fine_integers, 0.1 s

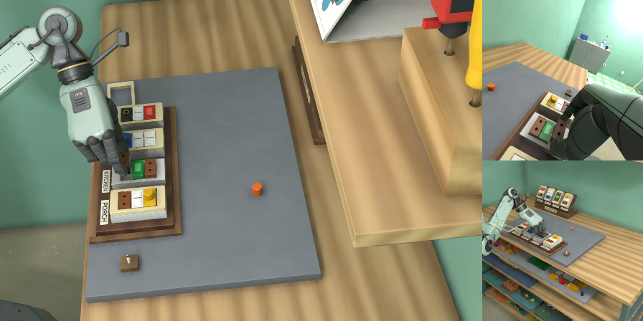R 480 -60 92, 26 -4 -96, -17 -98 0, 23, tips 19 27 149, 20 84 150, 8 54 76, -14 51 67. Camera 460 -1171 1071, 16 72 -68, 96 -26 -5
48012,-6003,9188,30844,-2693,4130,2338,1940,2659,14858,1968,8400,15010,792,5414,7575,-1365,5138,6726

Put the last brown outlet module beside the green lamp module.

48005,-5919,8882,30758,-2668,4143,831,2031,3952,14657,2137,7132,14764,795,5336,7641,-1360,5057,6777
